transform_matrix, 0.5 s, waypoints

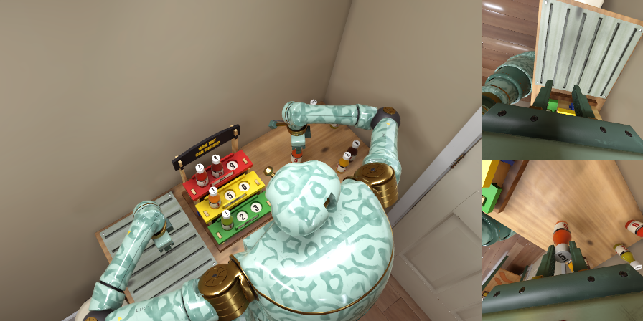R 390 -290 953, -9 -12 -99, 82 -57 0, 27. L 343 300 985, -1 0 -100, 100 0 -1, 39. Base. Camera -114 298 2168, 41 -27 -87, -56 -83 -1
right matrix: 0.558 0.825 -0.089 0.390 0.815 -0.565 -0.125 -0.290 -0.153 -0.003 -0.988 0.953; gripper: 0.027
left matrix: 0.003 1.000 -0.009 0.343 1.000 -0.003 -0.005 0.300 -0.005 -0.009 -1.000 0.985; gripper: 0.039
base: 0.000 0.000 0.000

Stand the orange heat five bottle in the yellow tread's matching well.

right matrix: 0.924 0.355 -0.144 0.397 0.351 -0.935 -0.056 -0.149 -0.154 0.002 -0.988 1.002; gripper: 0.017
left matrix: 0.003 1.000 -0.009 0.342 1.000 -0.003 -0.006 0.300 -0.006 -0.009 -1.000 0.985
